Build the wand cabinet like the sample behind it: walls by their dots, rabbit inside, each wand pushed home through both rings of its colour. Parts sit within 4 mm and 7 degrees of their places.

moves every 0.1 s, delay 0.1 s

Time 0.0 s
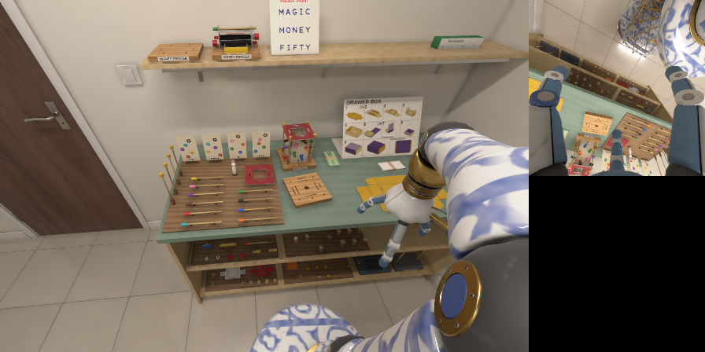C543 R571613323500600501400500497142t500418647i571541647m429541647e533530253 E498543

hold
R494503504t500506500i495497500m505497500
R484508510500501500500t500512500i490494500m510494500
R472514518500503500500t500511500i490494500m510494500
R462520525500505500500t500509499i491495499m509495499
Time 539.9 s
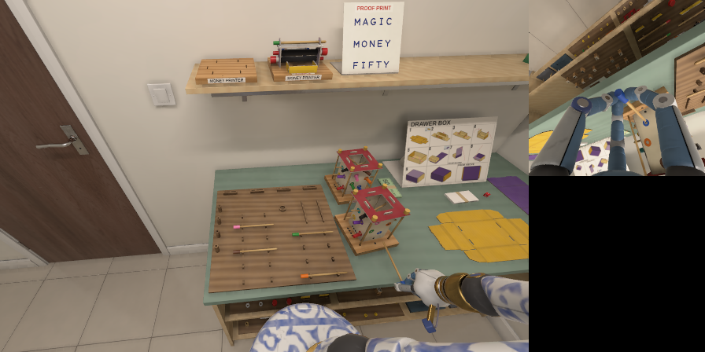C543 R605671315499591542445465576006t500494646i517511645m495504645e584546249 E498543

R501499514499500500500
R501499517498500500500
R501499516498500500500
R501500512
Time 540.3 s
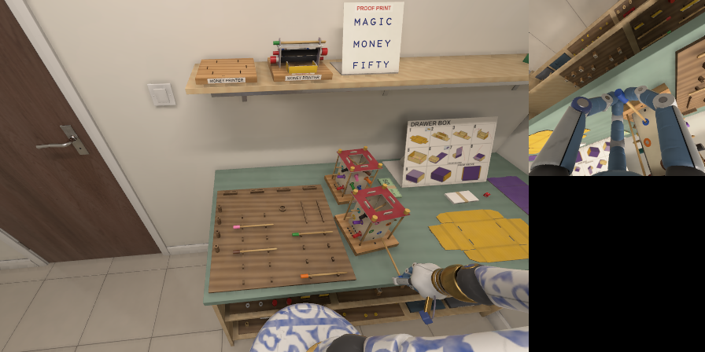C544 R605671320498592540445466576006t500494646i517511645m495504645e584546256 E498543

R500500509
R499500507
R499499506
R500499506
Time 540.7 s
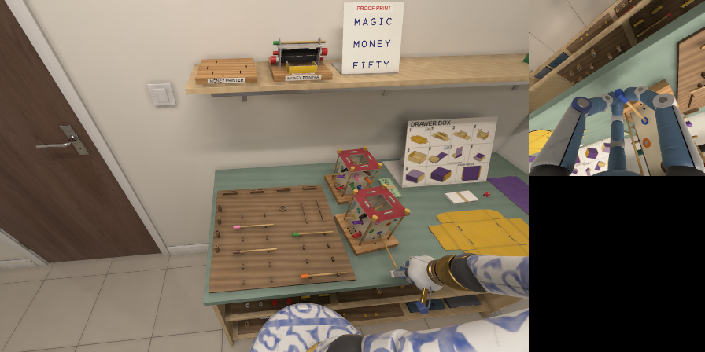C544 R605671324498592539445466576006t500494646i517511645m495504645e585546259 E498543

R500500506
R499500507i486492493
R499500506
R500500504
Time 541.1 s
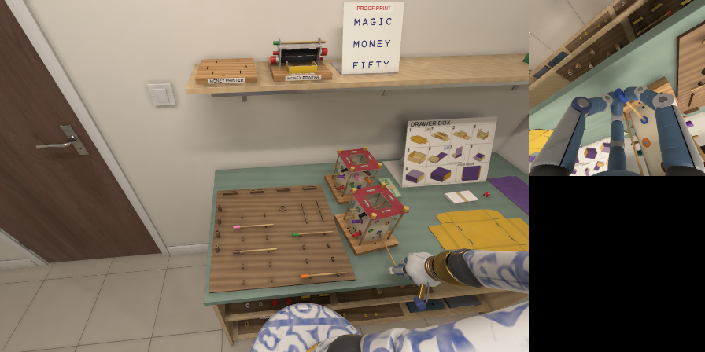C543 R605671327498592539445466576006t500494646i518510645m495504645e585546261 E498543

hold
hold
R500500503
R500500505
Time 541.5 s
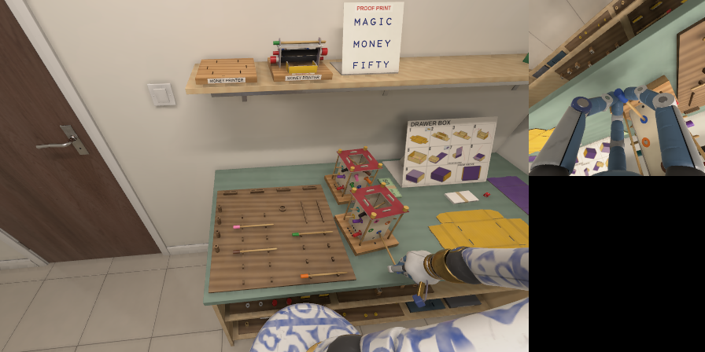C543 R605671327498592540445466576006t500494646i518510645m495504645e585547262 E498543

R500500507
R500500507499500500500
R499499507
R499499507
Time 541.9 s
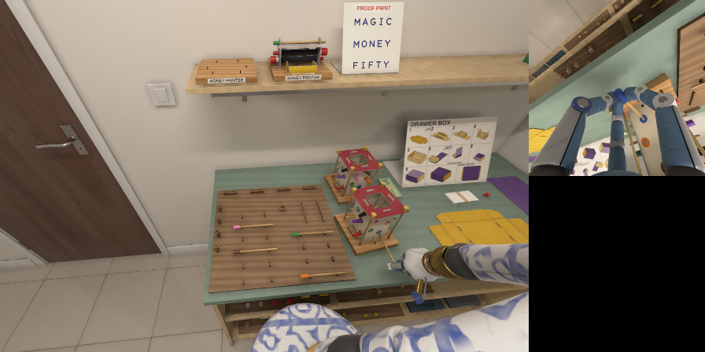C543 R605671330498592539445467577006t500494646i518510645m495504645e584547265 E498543

R500500507
R500500507
R499500507
R499500507
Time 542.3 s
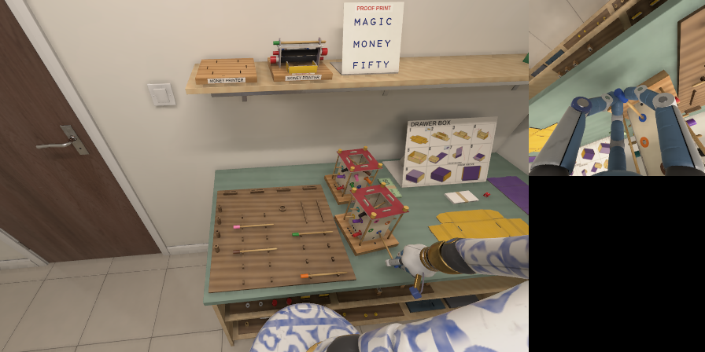C543 R605671333498592539445467577006t500494646i518510645m495504645e584547267 E498543

R500500508
R500500508
R499500507
R499500507
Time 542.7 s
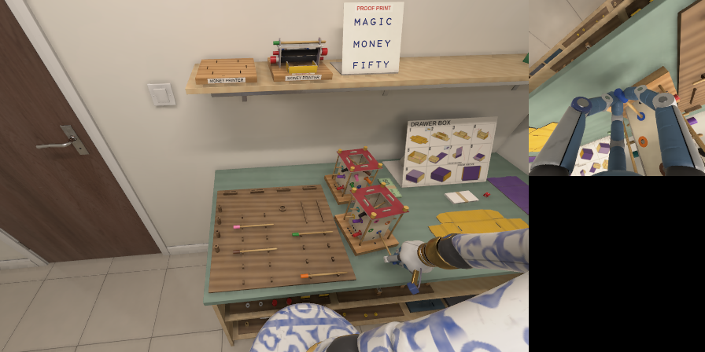C543 R604671335498592539445467577006t500494646i518510645m495504645e584547269 E498543

R500499507
R500499507
R500500507
R499500508
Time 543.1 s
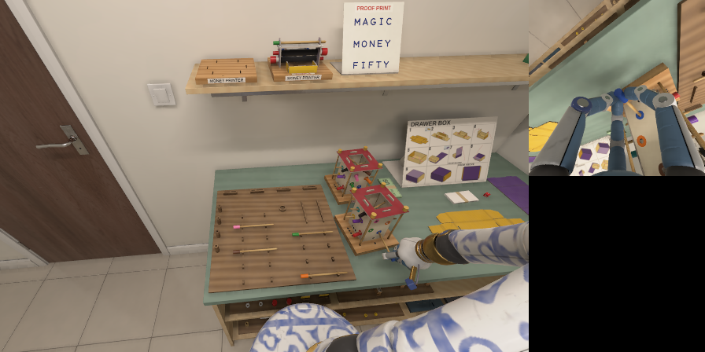C543 R604671338498592539445467577006t500494646i518510645m495504645e584547271 E498543

R499500508
R500500507
R500500507
R500499507
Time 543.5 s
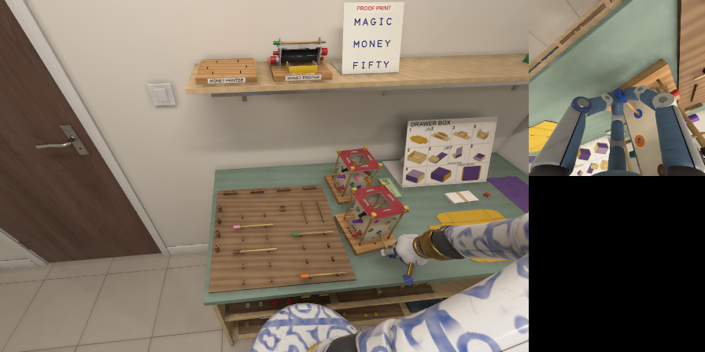C543 R604671341498592539445467577006t500494646i518510645m495504645e584548273 E498543

R500499507
R499500508
R499500508
R500500507
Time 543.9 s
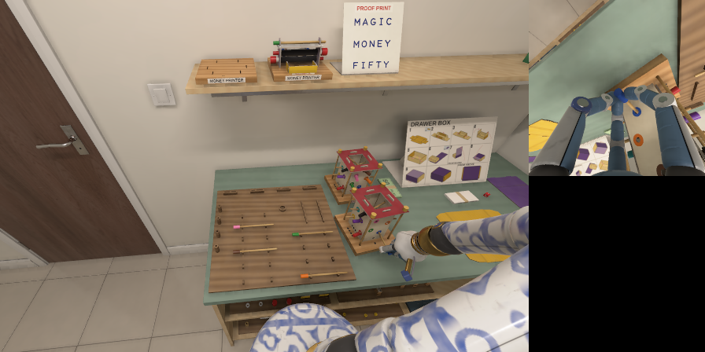C543 R604671344498592539445467577006t500494646i518510645m495504645e584548275 E498543

R500500507
R500500507
R499500507
R499500507
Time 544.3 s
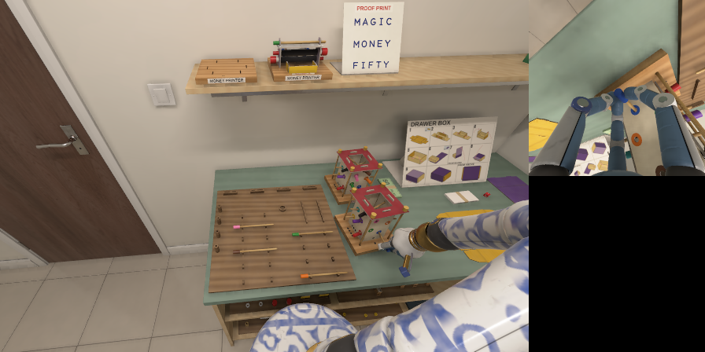C543 R604671346498592539445467577006t500494646i518510645m495504645e584549277 E498543

R499500507
R500500507
R500500507
R500500506
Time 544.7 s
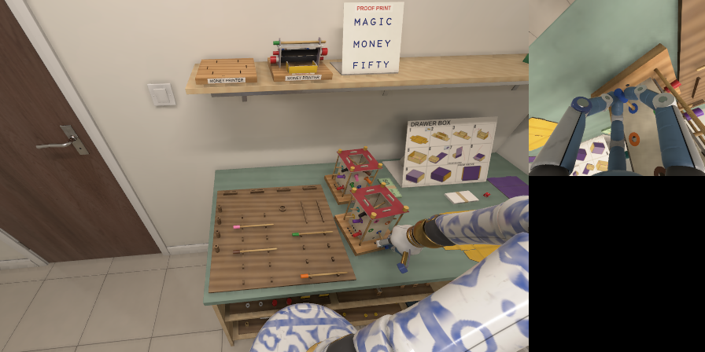C543 R604671349498592539445467577006t500494646i518510645m495504645e584549279 E498543

R500500504
hold
hold
hold
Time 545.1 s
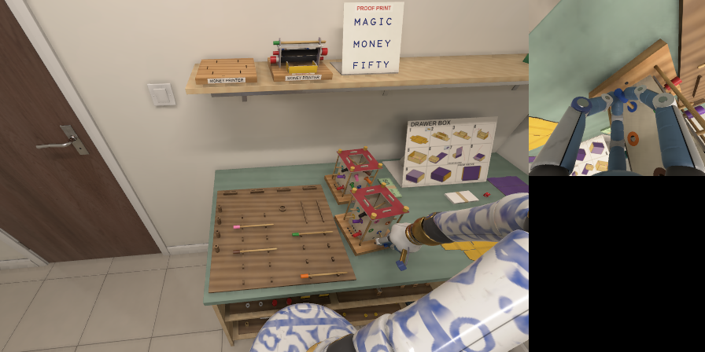C543 R604671350498592539445467577006t500494646i518510645m495504645e584549280 E498543

R500500499t500506497i493496497m507495496
R501500498t500499500i500499500m501500500
R501500498i501500500m499500500
Rt500499500i501501500m499501500
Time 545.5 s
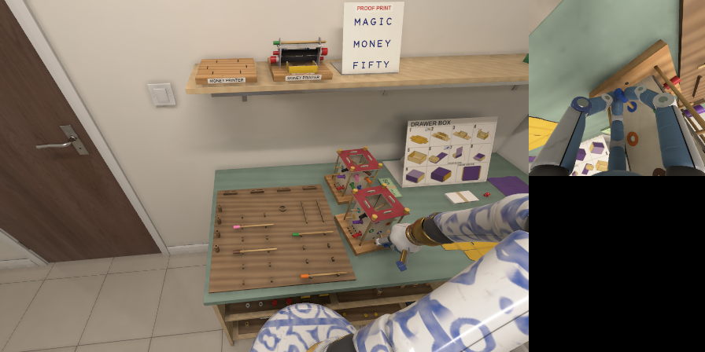C543 R604671350498592539445467577008t500493646i519510646m494504646e584549279 E498543

R500500499499500500500t500499499i501501499m498501499
Rt500498499i502501499m498501499
Rt500488500i507504500m490505500
Rt500488501m490505501
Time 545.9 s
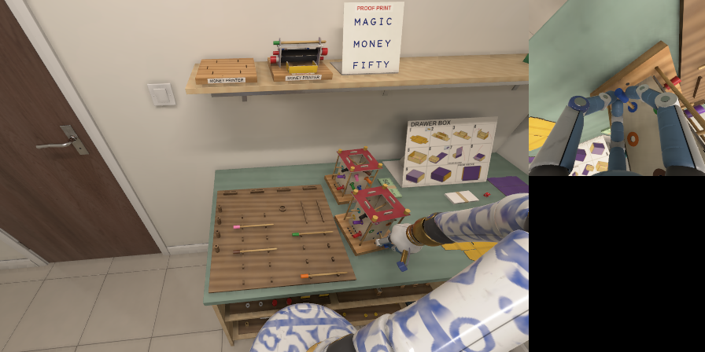C544 R604671349498592538445467577013t500491645i521512645m492506645e584549280 E498543

Ri504503501
R500500499501499500500i500500501
R500502490507500501500i498499500
R500504480513500501500i497498500m499500500
